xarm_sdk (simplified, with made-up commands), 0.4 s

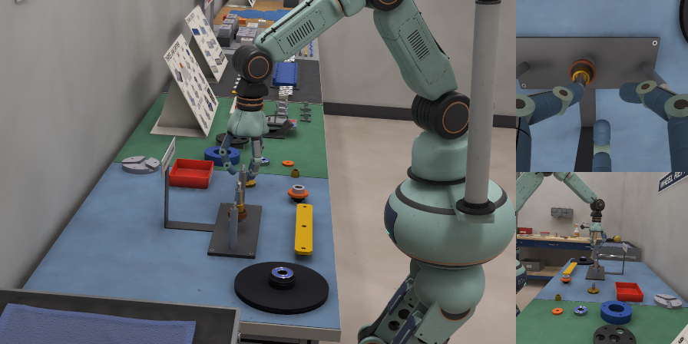R 459 223 1034, 0 1 -100, 49 87 1, 39, tips 0 -28 146, 24 14 147, -24 14 146. Base. Camera 353 1841 1648, 4 -93 -36, -100 -7 6
arm.set_servo_cartesian([458.7, 222.6, 1033.8, 179.3, -0.1, 150.7])
arm.set_gripper_position(236)
arm.move_thumb(0.0, -28.2, 146.4)
arm.move_index(24.1, 13.5, 146.6)
arm.move_middle(-23.6, 13.6, 146.4)
base.move(0.0, 0.0, 0.0)

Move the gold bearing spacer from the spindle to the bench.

arm.set_servo_cartesian([474.3, 188.1, 987.5, 179.6, 0.2, 150.7])
arm.set_gripper_position(238)
arm.move_thumb(0.0, -28.3, 146.4)
arm.move_index(24.5, 13.6, 146.7)
arm.move_middle(-23.9, 13.8, 146.5)
